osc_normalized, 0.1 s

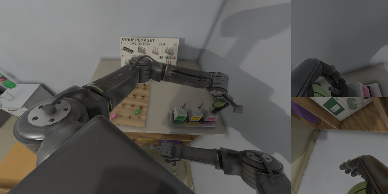R 241 -76 686, -36 -56 -75, 91 -4 -40, 96, tips 15 -12 123, 21 106 124, 4 106 125, -13 107 122, -28 104 102. L 530 -71 936, -2 0 -100, -81 59 1, 32, tips 15 -23 124, 24 -71 126, 6 -70 125, -10 -40 64, -21 -39 58. Base. Head 37 53. Camera 83 46 1418, 47 36 -80, 61 -79 0

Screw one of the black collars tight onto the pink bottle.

[0.000, 0.000, 0.000, 0.000, 0.000, 0.000, -1.00, 0.000, 0.000, 0.000, 0.000, 0.000, 0.000, 0.000, 0.000, 0.000, 0.000, 0.000, 0.000, 0.000, 0.000, 0.000, 0.003, -0.006, -0.005, -0.016, -0.001, -0.224, 0.64, -0.004, -0.007, -0.001, 0.000, 0.000, 0.000, -0.002, 0.014, -0.001, 0.000, 0.000, -0.008, 0.000, 0.000, 0.000, 0.000, 0.000, 0.000, 0.000, 0.000]
